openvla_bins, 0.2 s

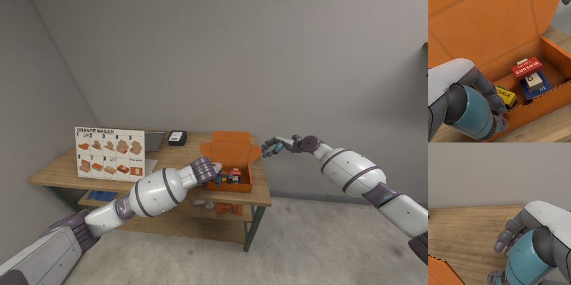R 304 57 865, -71 55 44, 6 -58 81, 33, tips 21 31 153, 30 85 155, 6 85 155. L 22 212 752, 15 80 58, -9 60 -80, 0, tips 21 -50 153, 30 -68 154, 6 -68 155. Base. Head 5 37. Camera 1534, 0 -80 -60

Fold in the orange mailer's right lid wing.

121 128 128 128 128 128 71 128 128 128 128 128 128 128 128 128 128 128 128 128 128 128 0 128 128 128 128 128 128 128 128 128 128 128 128 128 128
